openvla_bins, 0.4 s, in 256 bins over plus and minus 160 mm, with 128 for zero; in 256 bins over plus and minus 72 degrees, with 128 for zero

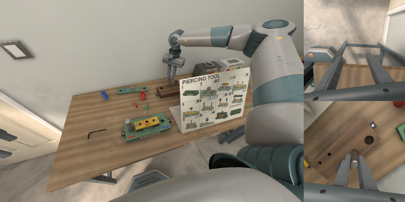R 131 -156 723, 0 66 75, -84 -41 36, 19. L -567 178 399, 0 66 75, -49 -66 58, 60. Base. Head -17 48. Camera 1409, 0 -66 -75

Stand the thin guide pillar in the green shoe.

105 108 77 128 128 128 1 128 128 128 128 128 128 119 128 128 128 128 128
